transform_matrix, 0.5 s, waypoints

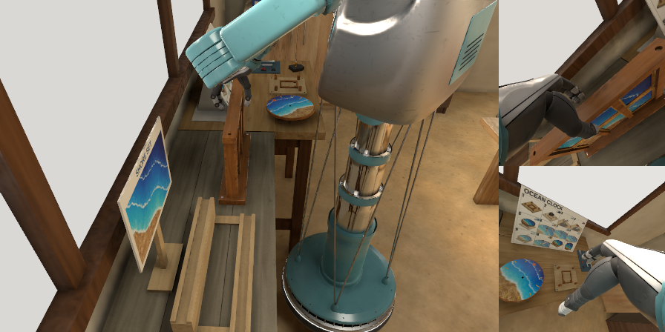R 390 -261 393, 0 0 -100, 100 0 0, 96, tips 15 -12 123, 21 106 124, 4 106 125. L 343 245 245, -7 -6 -100, -77 -63 9, 60, tips 15 -9 124, 21 -84 125, 4 -84 125. Base. Camera -344 923 761, 53 -58 -62, -74 -68 0
right matrix: 0.000 1.000 0.000 0.390 1.000 0.000 0.000 -0.261 0.000 0.000 -1.000 0.393; gripper: 0.096; thumb: 0.015 -0.012 0.123; index: 0.021 0.106 0.124; middle: 0.004 0.106 0.125
left matrix: 0.638 -0.767 -0.074 0.343 -0.770 -0.635 -0.059 0.245 -0.002 0.095 -0.996 0.245; gripper: 0.060; thumb: 0.015 -0.009 0.124; index: 0.021 -0.084 0.125; middle: 0.004 -0.084 0.125
base: 0.000 0.000 0.000

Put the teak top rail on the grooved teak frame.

left matrix: 0.637 -0.767 -0.075 0.342 -0.771 -0.635 -0.059 0.245 -0.002 0.095 -0.995 0.316
